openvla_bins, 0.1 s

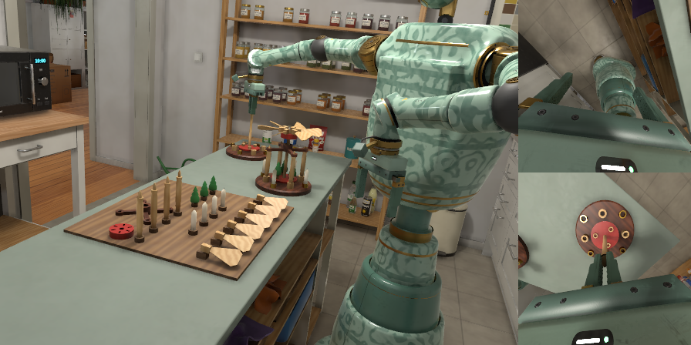R -30 -261 1834, -10 95 30, -42 -31 85, 9. L 270 68 1005, -9 95 31, -39 -31 87, 110. Base. Camera 504, 10 -95 -30

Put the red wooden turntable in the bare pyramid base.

128 128 128 128 128 128 55 128 128 128 128 128 128 255 128 128 128
